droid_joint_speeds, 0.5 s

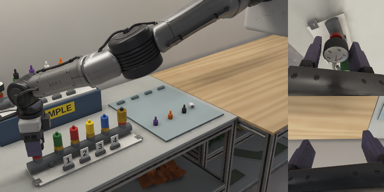R joints 72 52 -78 132 80 -96 78, 380 -202 1057, 0 0 -100, 0 100 0, 94. L joints 28 70 -46 55 84 -67 -151, 398 714 850, 0 0 -100, 77 -64 0, 53. Torso joints 417. Base. Camera -408 1152 1428, 60 -67 -44, -75 -66 -1

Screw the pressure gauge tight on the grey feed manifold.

[0.00, 0.00, 0.00, 0.00, 0.00, 0.00, 0.00, 0.00, -0.03, -0.02, 0.08, -0.02, -0.04, -0.02, 1.62, 0.43, 0.000, 0.000, 0.000, 0.000]
